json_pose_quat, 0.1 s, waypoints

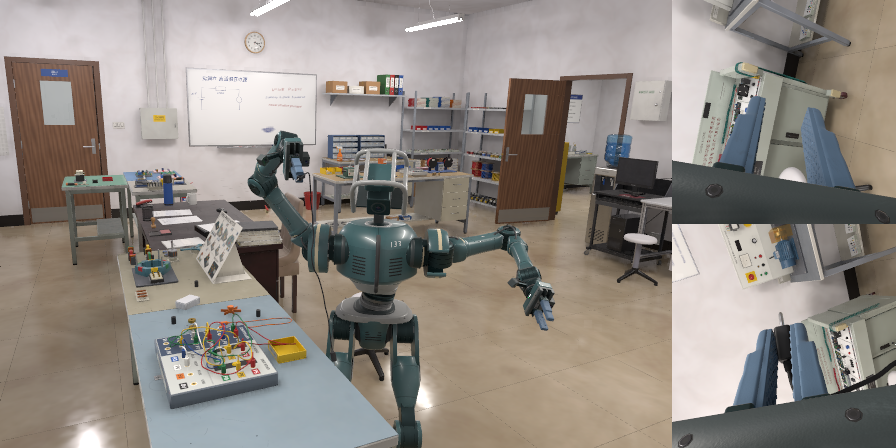R 504 -227 660, 89 31 -35, -33 -10 -94, 12. L 398 503 233, 94 0 -35, -34 -20 -92, 30. Base. Camera 1821 -38 846, -97 -6 -23, -7 100 2
{"right": {"position": [0.504, -0.227, 0.660], "rotation": [0.469, -0.665, 0.481, -0.327], "gripper": 0.012}, "left": {"position": [0.398, 0.503, 0.233], "rotation": [0.361, -0.637, 0.520, -0.440], "gripper": 0.030}, "base": [0.000, 0.000, 0.000]}

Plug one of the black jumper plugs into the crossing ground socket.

{"right": {"position": [0.527, -0.202, 0.660], "rotation": [0.489, -0.667, 0.471, -0.307], "gripper": 0.000}, "left": {"position": [0.399, 0.503, 0.233]}, "base": [0.001, 0.000, 0.000]}
